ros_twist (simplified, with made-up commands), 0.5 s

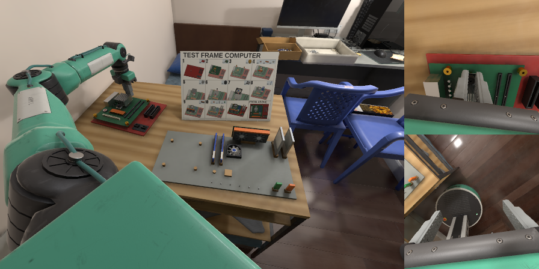R 442 -235 284, 0 0 -100, 0 -100 0, 110. L 463 829 58, 0 0 -100, 21 -98 0, 13. Base. Head 40 47. Camera 115 53 574, 52 44 -73, 64 -77 0

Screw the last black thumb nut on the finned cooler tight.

right_twist: {linear: {x: 0.000, y: 0.000, z: 0.000}, angular: {x: 0.00, y: 0.00, z: 0.00}}
right_gripper: {position: 0.110}
left_twist: {linear: {x: 0.001, y: -0.003, z: 0.000}, angular: {x: 0.00, y: 0.00, z: -0.50}}
left_gripper: {position: 0.000}
cmd_vel: {linear: {x: 0.000, y: 0.000}, angular: {z: 0.000}}
head: {pan: 0.00, tilt: 0.00}
